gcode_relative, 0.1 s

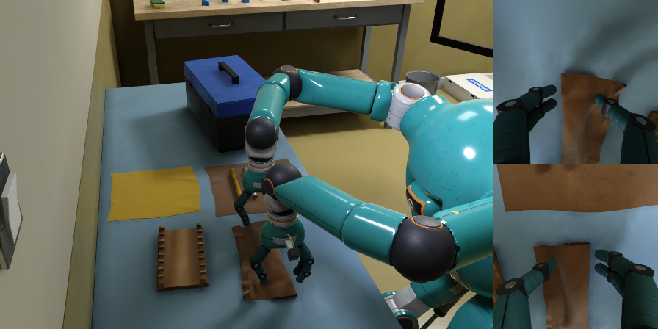R 515 -95 38, -2 0 -100, -100 0 2, 57, tips 0 -38 146, 12 36 147, -12 36 147. L 516 109 39, -2 0 -100, 100 0 -2, 57, tips 0 38 146, 12 -37 147, -12 -37 147. Base. Camera 736 892 788, -16 -85 -51, -98 19 0

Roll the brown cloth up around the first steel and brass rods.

T1 G91 G1 X-0.5 Y0.5 Z-4.8 A0.0 B0.0 C0.0 S57.1
T2 G91 G1 X0.3 Y0.9 Z-4.9 A0.0 B0.0 C0.0 S57.6
